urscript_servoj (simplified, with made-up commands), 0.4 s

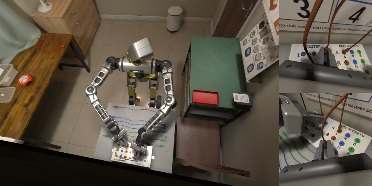R joints 92 22 -108 69 -77 25 -5, 648 -14 78, 51 57 -64, 74 -67 0, 11. L joints 90 14 -106 55 -115 34 46, 727 73 77, 74 -19 -64, -26 -97 0, 11. Torso joints 307. Base. Camera 797 219 1265, -44 -15 -88, -16 98 -9
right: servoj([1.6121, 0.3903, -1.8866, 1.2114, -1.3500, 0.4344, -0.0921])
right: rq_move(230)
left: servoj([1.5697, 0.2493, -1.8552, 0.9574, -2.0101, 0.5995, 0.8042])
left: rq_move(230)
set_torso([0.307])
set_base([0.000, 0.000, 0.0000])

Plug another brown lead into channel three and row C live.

right: servoj([1.5560, 0.3742, -1.8811, 1.1709, -1.3485, 0.4094, -0.1305])
right: rq_move(255)
left: servoj([1.5215, 0.2269, -1.8614, 0.9070, -2.0293, 0.5614, 0.8055])
left: rq_move(255)
set_base([0.000, 0.000, -0.0002])
